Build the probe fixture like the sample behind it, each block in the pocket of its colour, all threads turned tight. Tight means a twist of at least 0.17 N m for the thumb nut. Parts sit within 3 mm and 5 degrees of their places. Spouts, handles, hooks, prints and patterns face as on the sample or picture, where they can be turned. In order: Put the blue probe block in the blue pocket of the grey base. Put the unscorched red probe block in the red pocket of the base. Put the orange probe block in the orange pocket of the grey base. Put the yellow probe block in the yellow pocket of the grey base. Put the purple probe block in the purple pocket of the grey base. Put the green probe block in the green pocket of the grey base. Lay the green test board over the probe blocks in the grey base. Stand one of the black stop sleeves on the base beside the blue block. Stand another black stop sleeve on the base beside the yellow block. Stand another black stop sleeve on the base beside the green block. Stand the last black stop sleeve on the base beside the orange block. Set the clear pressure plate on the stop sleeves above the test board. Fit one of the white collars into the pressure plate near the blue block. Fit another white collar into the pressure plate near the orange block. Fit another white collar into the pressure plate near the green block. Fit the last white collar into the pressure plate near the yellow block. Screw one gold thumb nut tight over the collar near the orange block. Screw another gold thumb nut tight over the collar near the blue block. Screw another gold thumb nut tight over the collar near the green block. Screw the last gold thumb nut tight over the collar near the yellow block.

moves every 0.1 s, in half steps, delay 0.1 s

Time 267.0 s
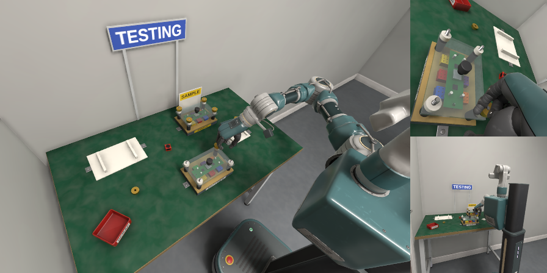C548 R535648367501600500402501480017t515522624i516564624m507544574r490540566l478539560e628604416

R481500526i499505501
R486500520i500501500
R486502504i500499500
R488502493
R494502494500500500500
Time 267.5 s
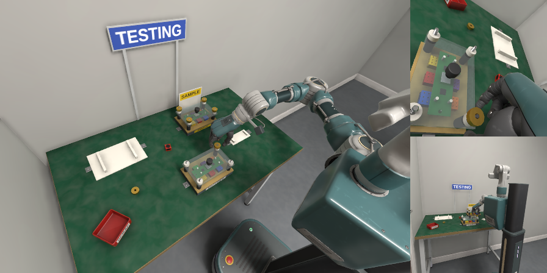C548 R529648370501600500402501479021t515522624i515572625m507544574r490540566l478539560e624605416

hold
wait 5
R501500498
hold
hold
hold
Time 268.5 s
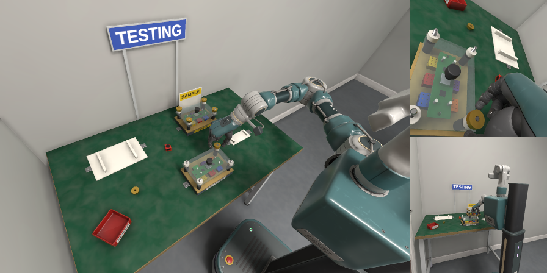C548 R528649370501600500402501479021t515522624i515572625m507544574r490540566l478539560e623605416

R499498497500516500500t500504500i500495500e502494501
R499498497500530500500
R500498496500532500500i500495500
R500500496500524500500t500503500i500495500
R499500497500518500500t500503500i500495500
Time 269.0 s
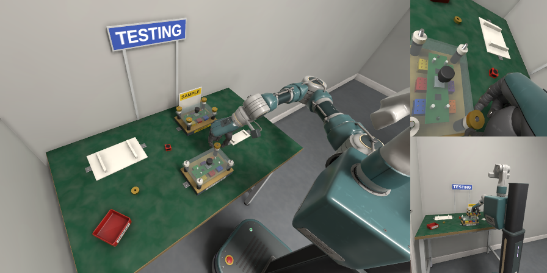C548 R528649370501600500400501496015t515526624i515567626m507544574r490540566l478539560e622604416

R499500497500518500500t500500501i499500500
R502500497500524500500t501515496i502485495m500500499r500500499l501500499
R502500497502532501500t503531488i505469486m500500497r500500497l501500497e484492500
R501500498502538501500t505541480i508460478
R499498497501540498500t506539481m500500497r500500497l501500497
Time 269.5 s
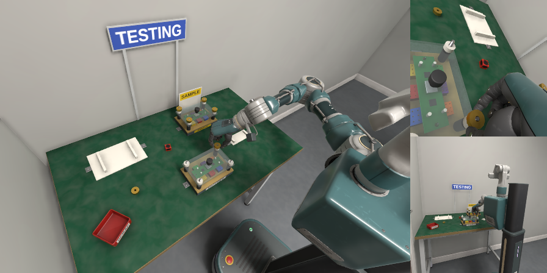C548 R528649370501600500401501515010t514529624i516564625m507544573r490540565l479539558e620604416

R499498497501540498500i506459477m500500497r500500497l501500497
R499498497500542500500t508539480m500500497r500500497
R501498498500542500500t510539480i507460478m500500497r500500497l500500498
R501498498500542500500m500500497r500500497l500500498
R500498500501542498500
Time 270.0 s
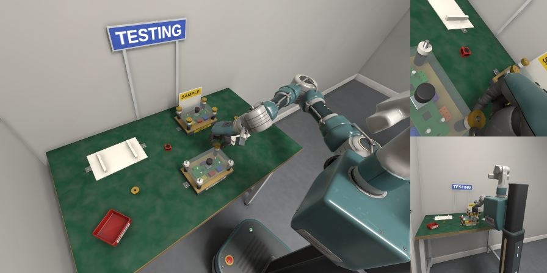C548 R528649370501600500414501551008t510531623i517564625m507544568r490540560l479539554e611603415

R500498500501542498500t513538481m500500497r500501498l500501498
R501498498501542498500
R501498498500542500500t513538480m500500497l500501499
R501498498500542500500m500501498r499501499l500501499e458490488
R501498498501540498500e460470485
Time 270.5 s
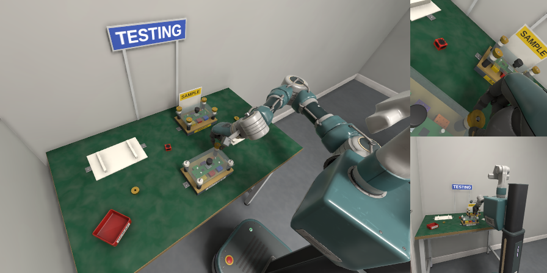C548 R528649370500600499438501579009t511531623i517564625m507544564r491541557l479540552e600603412

R501498498503530499500e468464487
R502498497501522498500t514539480r500502499l500501500e482470495
R504498497500516500500e486478492
R504498497500514500500e490480494
R502498497500514500500e490480494
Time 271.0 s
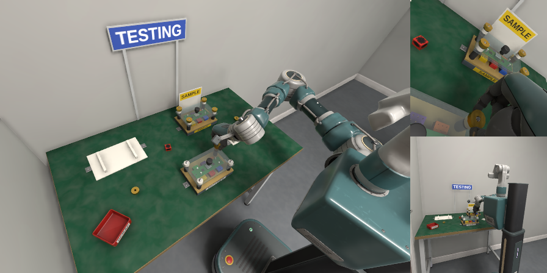C548 R528649370500600501457500590009t509531623i517563625m507545563r490543556l478542551e594597409

R502498497499514497500t516539480e488478493
R501498498500496500500e505510503
Rt517539479
hold
hold
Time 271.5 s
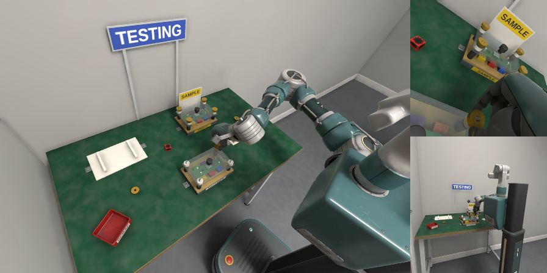C548 R528649370500600500458499591009t511530623i517563625m507545563r490543556l478542551e593596409

hold
R499498497500498500500t509521493i502478492e501488498
Rt500499500i500499500e503482499
Ri500501500
R502500497t501499500i500502500e501484498
Rt501499500i500502500e501484498
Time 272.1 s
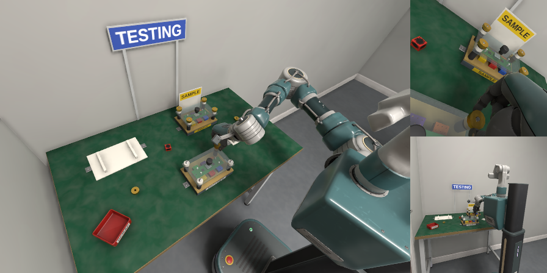C548 R528649370500600501457499590012t510528623i517564625m507545563r490543556l478542551e594594409

Rt501498500i500502500
Rt503490500i500509500m500499504r500499504l501498502
Ri499510500m500499506l500499503
R499498497t503494501i499507500m500500506r500497504l500498506
R499494497i499501500m499500506r500499505l500499504
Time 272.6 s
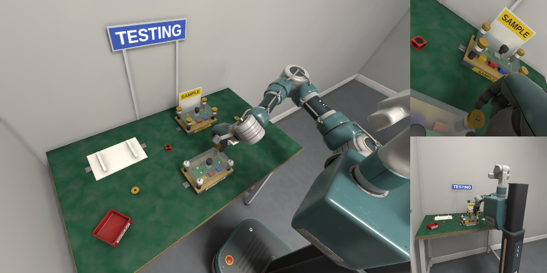C548 R528649370500600500457500590024t513520624i517574625m507544566r490542559l478540553e593591409

R501476498500496500500i499499500m499499505r500499505
R504460505500492500500t501500500m500499504r500500504l501500502
R517464528500482500500
R528480552501474498500l500500502
R542496576500468500500r500500501
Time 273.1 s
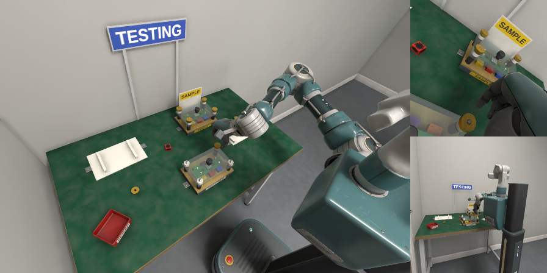C548 R529643372500600500452500588026t515518624i515575625m506543574r490540565l479539558e598589410

R547506588500466500500l500500501
R550518595500466500500
R550522595500466500500
R551526593500466500500
R550526595502466501500
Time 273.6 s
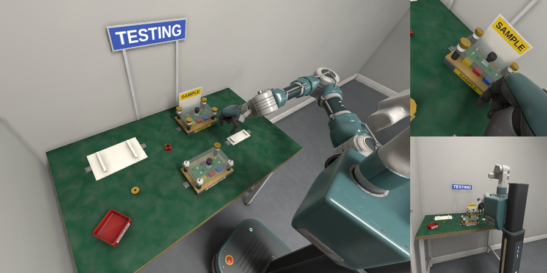C548 R541645394500600499429501570026t515518624i515575625m506543574r490540566l478539559e632595415

R550530595503466499500
R548530594503466499500
R548534591500466500500
R549538589500466500500
R545544583500466500500e541508484
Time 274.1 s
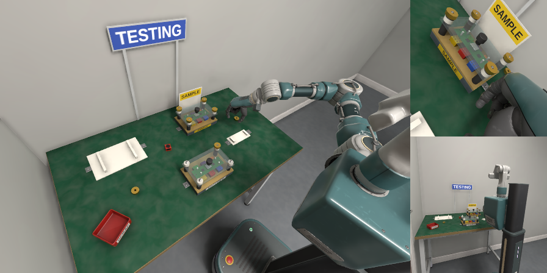C548 R553653418501600499411501546026t515518624i515575625m506543574r490540566l478539559e657601410

R538546572503466499500e524506490
R524546548503472499500e506508497
R513542521503478499500e500510500
R504524505502486501500e499502502
R501508498
